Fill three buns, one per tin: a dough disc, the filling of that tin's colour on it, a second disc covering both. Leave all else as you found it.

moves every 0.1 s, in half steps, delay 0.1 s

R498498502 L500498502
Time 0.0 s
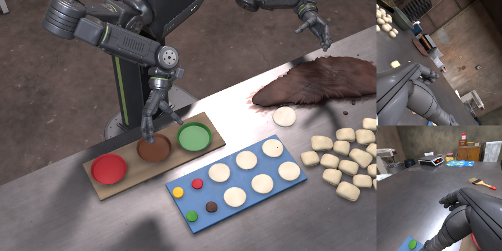C556 R490860491543570442419500441080t513490603i518589604m503590605r489590602l476588586e426795537 L603865580455490411412490546080t513510603i518411604m503411605r489410602l476412586e565912678

R498496502 L500496502
R498486502e502488498 L500488502e500488500
R500474502e502474498 L498474502e500474500
R500458502e502458498 L498458502e498458500
R500446502e500448500 L498446502e502450498
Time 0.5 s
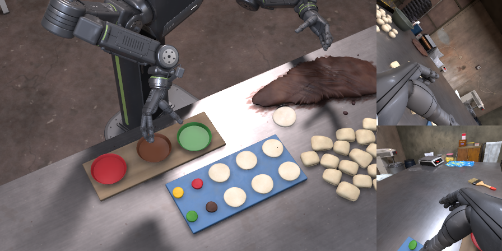C556 R490858491543570442419500441080t513490603i518589604m503590605r489590602l476588586e426791537 L603862580455490411412490546080t513510603i518411604m503411605r489410602l476412586e566909678

R498434502e498444506 L498434502e506444496
R498434502e498444504 L498434502e506444496
R498440502e500444502 L500438502e504444498
R498444502e502446498 L500444502e500446500
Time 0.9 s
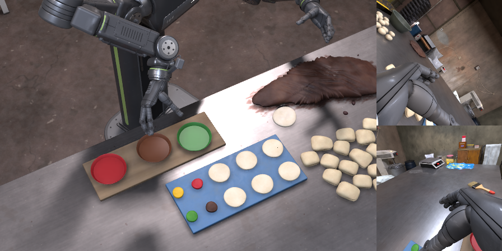C556 R490847491543570442419500441080t513490603i518589604m503590605r489590602l476588586e425782538 L603852580455490411412490546080t513510603i518411604m503411605r489410602l476412586e566900678

R500444502e502446498 L500444502e500446500
R500444502e500446500 L498444502e500446500
R498446502e502446498 L498446502e500448500
R498446502e502446498 L498446502e500446500
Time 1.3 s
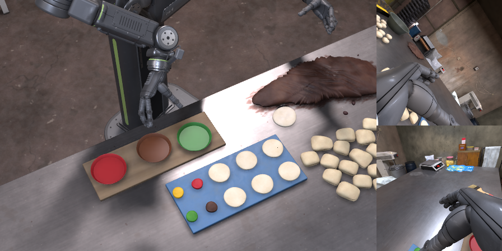C556 R490838491543570442419500441080t513490603i518589604m503590605r489590602l476588586e425773538 L603843580455490411412490546080t513510603i518411604m503411605r489410602l476412586e566891678

R498446502e502446498 L500446502e498446500
R498442502e502444500 L500444502e500444500
R500442502e502444500 L500442502e500444498
R500442502e502444500 L498442502e500444500
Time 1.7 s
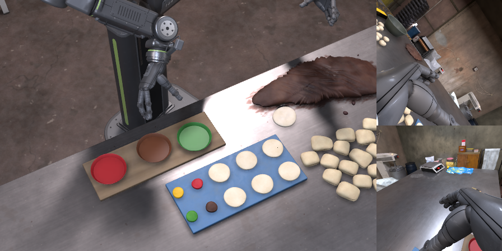C556 R490829491543570442419500441080t513490603i518589604m503590605r489590602l476588586e425764538 L603834580455490411412490546080t513510603i518411604m503411605r489410602l476412586e566882678

R500444504e502446498 L498444502e500446500
R498446502e502446498 L498446502e500446500
R498450502e502448496 L498450502e498448502
R498458502e507450492 L498458502e494450504
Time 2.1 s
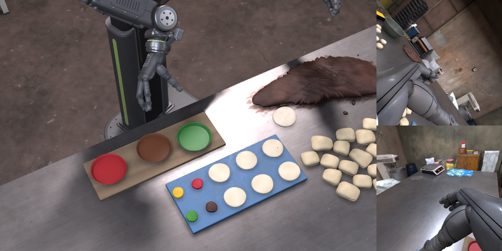C556 R490820491543570442419500441080t513490603i518589604m503590605r489590602l476588586e425755538 L603825580455490411412490546080t513510603i518411604m503411605r489410602l476412586e566873678

R498470502e507462492 L500470502e494462504
hold
hold
hold
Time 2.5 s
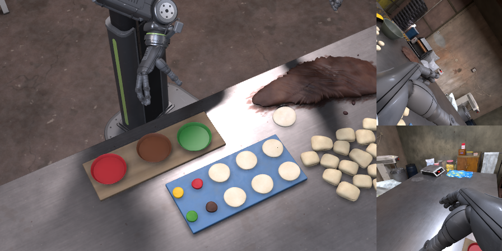C556 R490816491543570442419500441080t513490603i518589604m503590605r489590602l476588586e426750537 L603821580455490411412490546080t513510603i518411604m503411605r489410602l476412586e565868678

L498498504
hold
R498498504
hold
R500502504502500498500
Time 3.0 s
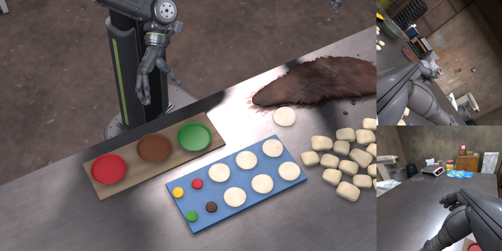C556 R490816491543570442419500441080t513490603i518589604m503590605r489590602l476588586e426750537 L603821580455490411412490546080t513510603i518411604m503411605r489410602l476412586e565868678

R506508504509502491500
R511520509519506481500e493514489
R523532516533510466500e487524485
R536542523546514451500e482534479
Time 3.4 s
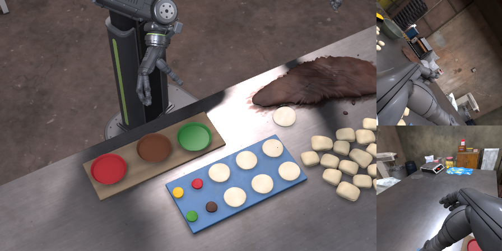C556 R491818492546570446419509442080t513490603i518589604m503590605r489590602l476588586e425752536 L603821580455490411412490546080t513510603i518411604m503411605r489410602l476412586e565868678

R554546532559518434500e472546474
R571540543574524419500e466560469
R590526551588530402500e462572467
R610498554601538387500e461586465
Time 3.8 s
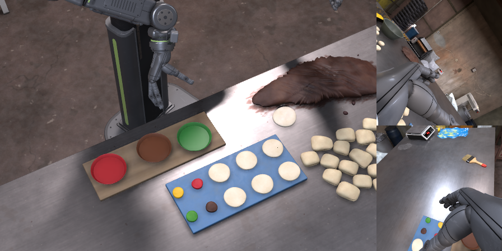C556 R501825498566565463425555463080t513490603i518589604m503590605r489590602l476588586e420761531 L603821580455490411412490546080t513510603i518411604m503411605r489410602l476412586e565868678

R625460547614548374500e461600463
R628414528627556363500e463616463
R617366495637564352500e466626467
R588332450648570345500e470640472
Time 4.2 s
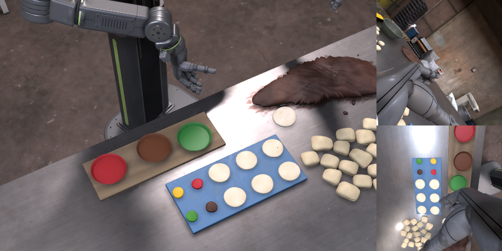C556 R522818505592527471482594529080t513490603i518589604m503590605r489590602l476588586e415777526 L603821580455490411412490546080t513510603i518411604m503411605r489410602l476412586e565868678

R548334417646564347500
R512382415619548359500
R491446427585540378500e502716494
R484504443564542400500
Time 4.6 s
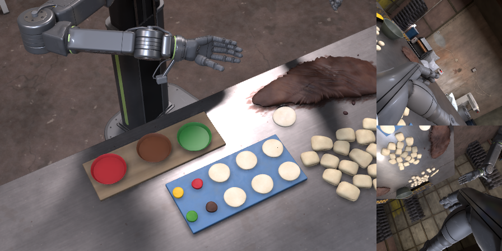C556 R531793493581484443559529575080t513490603i518589604m503590605r489590602l476588586e412805522 L603820580455490411412490546080t513510603i518411604m503411605r489410602l476412586e566868678

R486546451558548422500e542718527
R493582461560550442500e561712545
R506610478567544463500e578700560
R524630502569534483500e591680571
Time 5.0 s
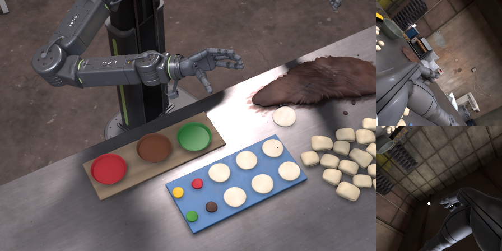C556 R528800483553478418578474557080t513490603i518589604m503590605r489590602l476588586e420839528 L603820580455490411412490546080t513510603i518411604m503411605r489410602l476412586e565868678

R541638517578524498500e605656576
R557640518588510507500e615624569
R568634523595496515500e620592553
R570648527594484527500e613568545
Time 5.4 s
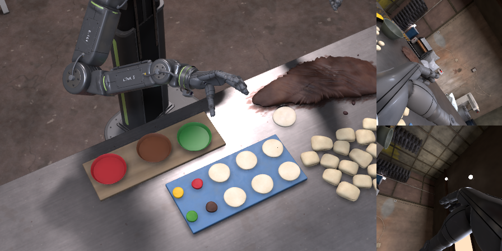C556 R534824483540517410583452528080t513490603i518589604m503590605r489590602l476588586e437862539 L603820580455490411412490546080t513510603i518411604m503411605r489410602l476412586e565868678

R544692527582480552500e583552546
R500736526565478573500e544540551
R460752531548476582500e512532555
R437730539536474575500e496526550
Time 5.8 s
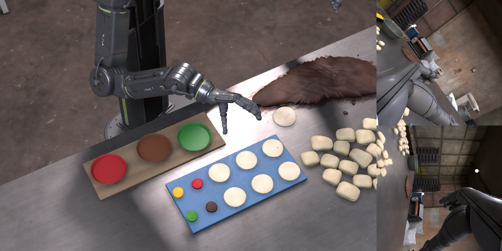C556 R540858488535565432593468518080t513490603i518589604m503590605r489590602l476588586e447870548 L603821580455490411412490546080t513510603i518411604m503411605r489410602l476412586e565868679

R435686543530474560500e493520542
R447638540525478544500e496514532
R462588531518484527500e498508520
R479548518511490515500
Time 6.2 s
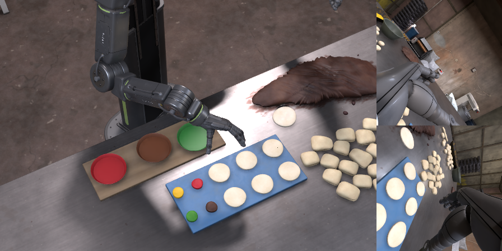C556 R530889495518584448596497528080t513490603i518589604m503590605r489590602l476588586e446873554 L603820581455490411412490546080t513510603i518411604m503411605r489410602l476412586e565868679

hold
hold
hold
hold
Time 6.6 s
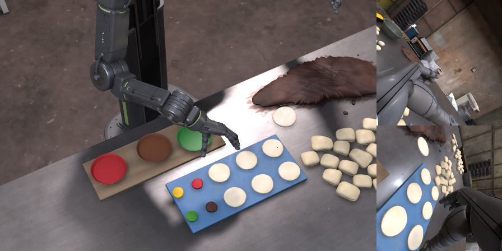C556 R528893496516586452595500531080t513490603i518589604m503590605r489590602l476588586e446873555 L603821580455490411412490546080t513510603i518411604m503411605r489410602l476412586e565868678

hold
hold
R498496502
hold
hold
R498498502
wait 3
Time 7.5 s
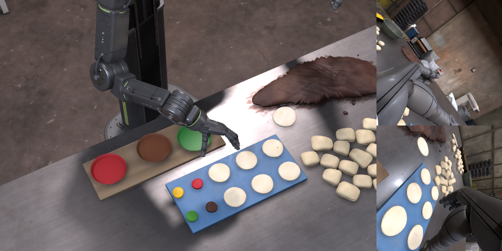C556 R528893497516586452595500531080t513490603i518589604m503590605r489590602l476588586e446873555 L603821580455490411412490546080t513510603i518411604m503411605r489410602l476412586e565868678

Ri499500500m500492500r500497501
Ri497500500m500471494r500480500l501490505
Ri496500500m501453476r501451484l504464503
Ri496500500m502458464r502449462l506447484
Rm502476467r502467455l505457462
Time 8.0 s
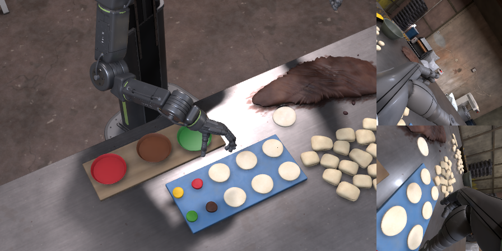C556 R528893497516586452595500531064t513490603i514589604m504544584r490543588l480552589e446873555 L603821580455490411412490546080t513510603i518411604m503411605r489410602l476412586e565868678

Rl502481464
Rm500498493l500498479
Rm500500495r500500496l500501493
Rt500503501i500496501l500500496
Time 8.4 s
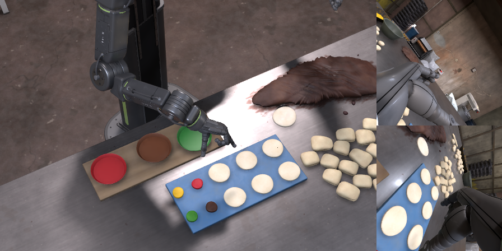C556 R528893497516586452595500531060t513489603i513588604m505537565r492534556l482533552e446873555 L603821580455490411412490546080t513510603i518411604m503411605r489410602l476412586e565868678

R498502502t500509501i500490501
R498508500t500511501i500488501
R498516500t500512500i500491499
R498522500t500511500i500491499
